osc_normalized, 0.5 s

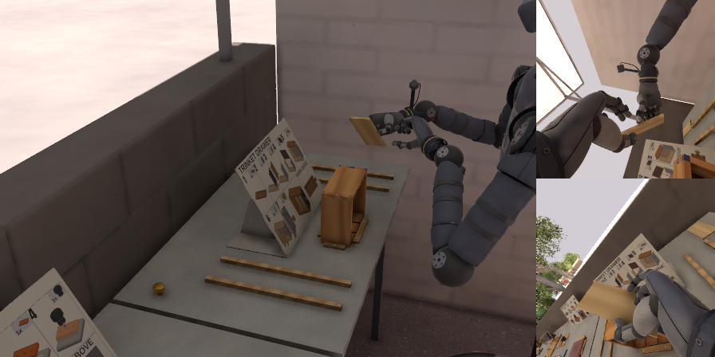R 503 -145 280, 24 96 -12, 96 -25 -14, 37, tips 15 11 115, 15 82 115, 6 44 64, -10 43 57, -21 42 51. L 408 -91 297, 85 -37 -37, 6 77 -63, 30, tips 16 -24 125, 24 -69 126, 6 -69 125, -10 -40 66, -21 -39 59. Base. Camera 222 1501 946, 31 -84 -45, -94 -34 -3

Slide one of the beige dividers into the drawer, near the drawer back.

[0.001, 0.008, 0.001, 0.000, 0.000, 0.000, 0.54, 0.000, 0.000, 0.000, 0.000, 0.000, 0.000, 0.000, 0.000, 0.000, 0.000, 0.000, 0.000, 0.000, 0.000, 0.000, 0.002, 0.002, 0.000, 0.000, 0.000, 0.000, 0.38, 0.000, 0.000, 0.000, 0.000, 0.000, 0.000, 0.000, 0.000, 0.000, 0.000, 0.000, 0.000, 0.000, 0.000, 0.000, -0.080, 0.001, -0.026]
